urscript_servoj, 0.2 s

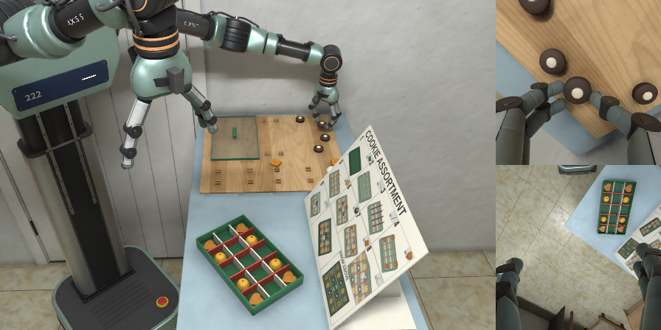R joints 108 -21 9 7 -116 -67, 624 -10 1347, 0 0 -100, 0 100 0, 126, tips 0 -75 146, 12 74 147, -12 74 147. L joints 10 64 41 65 -78 -36, 327 762 902, 0 0 -100, -99 -14 0, 27, tips 0 22 146, 12 -23 147, -12 -21 146. Torso joints 799. Base. Camera 1119 -285 1741, -59 51 -63, 66 75 0
servoj([1.8886, -0.3605, 0.1618, 0.1236, -2.0292, -1.1723]) # right
rq_move(0) # right
set_thumb([0.000, -0.075, 0.146]) # right
set_index([0.012, 0.074, 0.147]) # right
set_middle([-0.012, 0.074, 0.147]) # right
servoj([0.1710, 1.1244, 0.7164, 1.1401, -1.3578, -0.6261]) # left
rq_move(201) # left
set_thumb([0.000, 0.022, 0.146]) # left
set_index([0.012, -0.023, 0.147]) # left
set_middle([-0.012, -0.021, 0.146]) # left
set_torso([0.799])
set_base([0.000, 0.000, 0.0000])

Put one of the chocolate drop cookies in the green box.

servoj([1.8850, -0.3597, 0.1670, 0.1222, -2.0303, -1.1730]) # right
servoj([-0.0116, 1.1995, 0.9759, 1.2642, -1.3564, -0.4468]) # left
rq_move(205) # left
set_thumb([0.000, 0.020, 0.145]) # left
set_index([0.012, -0.020, 0.146]) # left
set_base([0.000, 0.000, 0.0002])
